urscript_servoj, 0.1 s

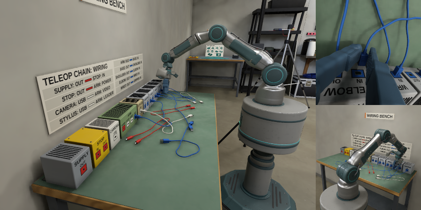R joints -3 51 71 18 61 -20, 697 101 863, -6 26 -96, -24 93 27, 15. Torso joints 117. Base. Camera 91 1285 1239, 46 -82 -34, -87 -49 0
servoj([-0.0516, 0.8829, 1.2465, 0.3083, 1.0727, -0.3568])
rq_move(212)
set_torso([0.117])
set_base([0.000, 0.000, 0.0000])

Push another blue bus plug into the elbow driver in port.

servoj([-0.0520, 0.8792, 1.2519, 0.3099, 1.0663, -0.3568])
rq_move(255)
set_base([0.000, 0.000, 0.0003])
